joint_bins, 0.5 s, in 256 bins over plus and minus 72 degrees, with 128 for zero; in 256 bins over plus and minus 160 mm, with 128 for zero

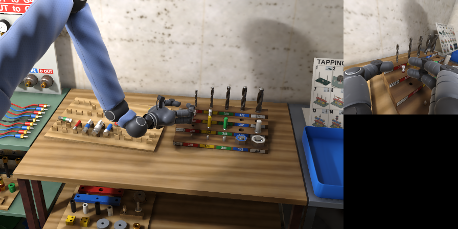R joints -45 128 -53 112 -43 -72 -31, 212 -1095 122, 13 -98 -11, -99 -13 -2, 32, tips 0 -28 158, 15 26 160, -15 26 160. Torso joints 663. Base. Camera -827 -118 967, 64 -56 -53, -66 -76 1

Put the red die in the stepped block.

113 151 106 135 207 153 91 53 128 128 128 128 128 128 128 128 128 127 128 128 128
